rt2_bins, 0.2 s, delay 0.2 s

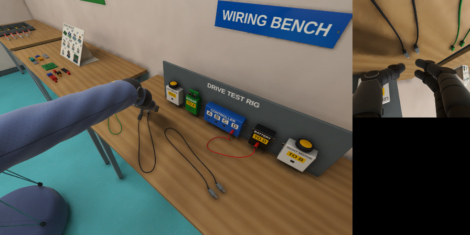R 865 -529 80, 48 53 -70, -45 83 32, 23, tips 0 -26 176, 15 19 178, -15 19 178. Base. Camera 391 -1099 648, 59 45 -67, 59 -80 -1

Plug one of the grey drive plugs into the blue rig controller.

0 131 130 126 130 125 130 241 128 133 128 128 129 129 128 128 128 128 128 128
